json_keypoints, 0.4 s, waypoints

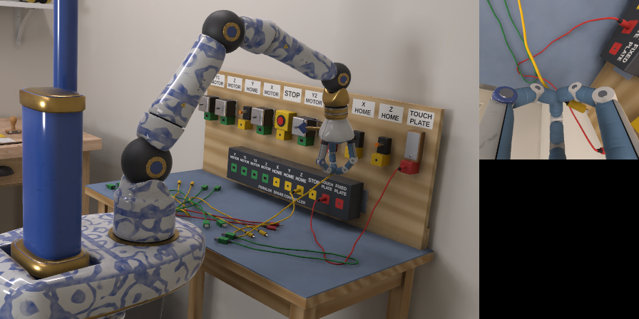R 562 -133 206, 15 -2 -99, 98 -14 15, 0, tips 0 -11 131, 7 0 135, -7 -1 135. Base. Camera -678 -1105 582, 66 72 -23, 75 -66 7
{"arm": {"points": [544.2, -131.0, 325.0, 552.0, -132.0, 204.8, 571.7, -134.9, 207.8], "thumb": [0.0, -10.6, 131.5], "index": [6.7, -0.3, 135.0], "middle": [-6.8, -0.7, 134.8]}, "base": [0.0, 0.0, 0.000]}

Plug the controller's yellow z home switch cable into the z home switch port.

{"arm": {"points": [582.1, -144.6, 332.5, 592.7, -144.1, 212.6, 612.4, -143.2, 216.0], "thumb": [0.0, -7.6, 129.5], "index": [-6.3, -3.3, 126.5], "middle": [6.2, -3.8, 126.3]}, "base": [-0.2, 0.0, 0.000]}
